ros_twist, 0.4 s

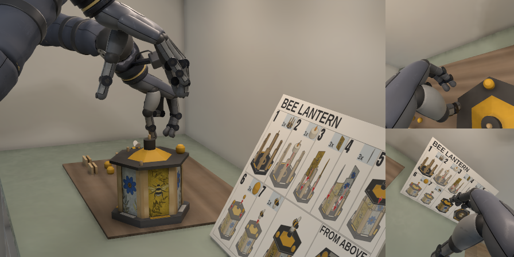R 555 -279 314, 0 0 -100, 100 0 0, 96, tips 15 -12 123, 21 106 124, 4 106 125, -13 107 122, -28 104 102. L 661 84 161, 0 0 -100, -87 -50 0, 29, tips 15 -24 125, 24 -68 126, 6 -67 125, -10 -40 65, -21 -39 59. Camera 387 -1223 470, 25 94 -22, 97 -26 -1

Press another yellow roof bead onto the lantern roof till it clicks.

right_twist: {linear: {x: 0.000, y: 0.001, z: 0.000}, angular: {x: 0.00, y: 0.00, z: 0.00}}
right_gripper: {position: 0.096}
right_thumb: {thumb_x: 0.000, thumb_y: 0.000, thumb_z: 0.000}
right_index: {index_x: 0.000, index_y: 0.000, index_z: 0.000}
right_middle: {middle_x: 0.000, middle_y: 0.000, middle_z: 0.000}
right_ring: {ring_x: 0.000, ring_y: 0.000, ring_z: 0.000}
right_little: {little_x: 0.000, little_y: 0.000, little_z: 0.000}
left_twist: {linear: {x: -0.074, y: 0.212, z: -0.061}, angular: {x: -0.01, y: 0.01, z: -0.10}}
left_gripper: {position: 0.032}
left_thumb: {thumb_x: 0.000, thumb_y: 0.000, thumb_z: 0.000}
left_index: {index_x: 0.000, index_y: 0.000, index_z: 0.000}
left_middle: {middle_x: 0.000, middle_y: -0.002, middle_z: 0.001}
left_ring: {ring_x: 0.000, ring_y: 0.000, ring_z: 0.000}
left_little: {little_x: 0.000, little_y: 0.000, little_z: 0.000}
